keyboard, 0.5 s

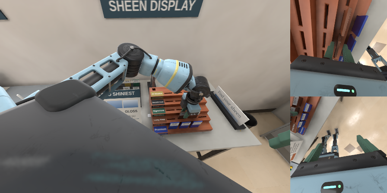R 363 245 42, 0 100 0, 84 0 -54, 110. L 230 482 310, -1 100 0, 8 0 -100, 28. Base. Head 33 47. Camera 589, 0 73 68, 100 0 0

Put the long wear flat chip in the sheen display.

L> a10 r79 w4
